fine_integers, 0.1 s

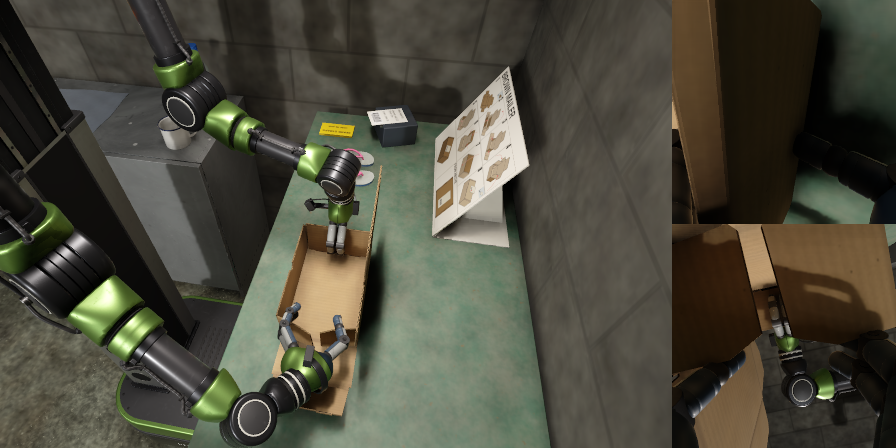R 471 -123 90, -5 97 -23, -99 -2 12, 66, tips 0 -39 145, 12 45 146, -12 43 147. L 473 107 20, 0 -36 -93, 1 93 -36, 13, tips 0 14 126, 12 -17 130, -12 -16 130. Base. Camera 577 -500 804, -12 65 -75, 99 17 0
47122,-12287,9002,-13463,14567,12058,6606,0,-3922,14509,1152,4512,14621,-1152,4277,14669,47332,10662,1991,96,30863,-5829,1335,0,1394,12600,1152,-1656,13009,-1152,-1646,13005,0,0,0

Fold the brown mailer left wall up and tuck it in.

47052,-12104,8295,-13434,14591,12157,7010,0,-4319,14499,1151,4364,14644,-1151,4315,14670,47400,10701,2048,92,30846,-5938,0,0,594,12400,1151,-456,12409,-1152,-446,12405,6,11,0
